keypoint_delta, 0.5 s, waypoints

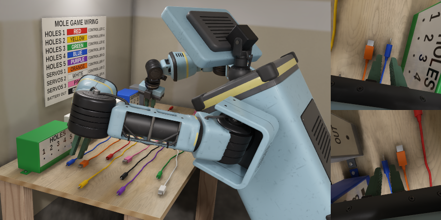R -46 481 1584, -7 94 34, 92 19 -34, 18. L -251 476 1020, -31 93 -20, -91 -23 34, 18. Base. Camera 506, 2 30 96, 100 -6 0

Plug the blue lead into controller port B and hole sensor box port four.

R492509504540511485541497485 L489509501545515484547499483
